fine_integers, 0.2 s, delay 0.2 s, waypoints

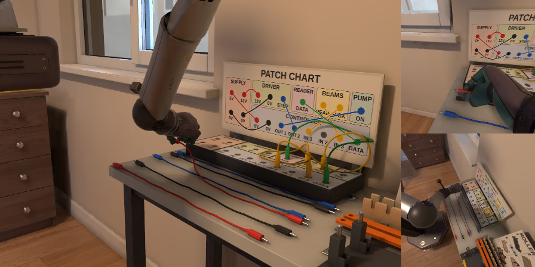R 519 94 59, 30 61 -74, 95 -13 28, 0, tips 16 35 125, 16 56 126, 6 44 66, -10 41 59, -21 41 53. Base. Camera -98 -701 332, 64 73 -25, 75 -66 1
51895,9370,5948,-19509,-18917,-9956,42,1560,3465,12467,1592,5611,12612,640,4404,6608,-972,4078,5897,-2123,4050,5317,0,0,0

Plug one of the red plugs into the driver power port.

56616,7789,5060,-18015,-19891,-9614,0,1688,4395,12145,1695,4737,12283,634,4402,6590,-981,4193,5849,-2077,4050,5303,-7,19,1
